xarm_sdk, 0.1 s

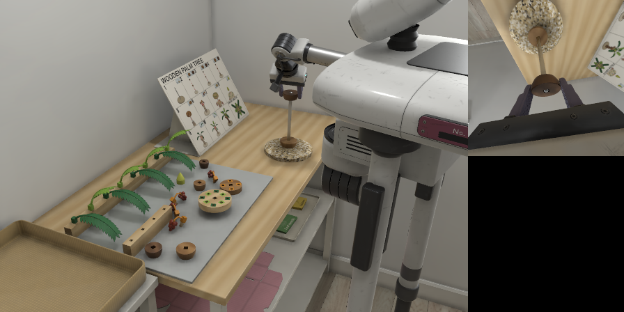R 678 -413 217, 21 -51 -84, 93 36 2, 53. Base. Camera -159 865 774, 57 -68 -46, -76 -64 -1
arm.set_servo_cartesian([677.5, -412.8, 217.4, 178.9, 33.3, 110.3])
arm.set_gripper_position(407)
base.move(0.0, 0.0, 0.0)

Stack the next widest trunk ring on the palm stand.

arm.set_servo_cartesian([678.2, -412.1, 192.4, 179.0, 33.1, 110.3])
arm.set_gripper_position(330)
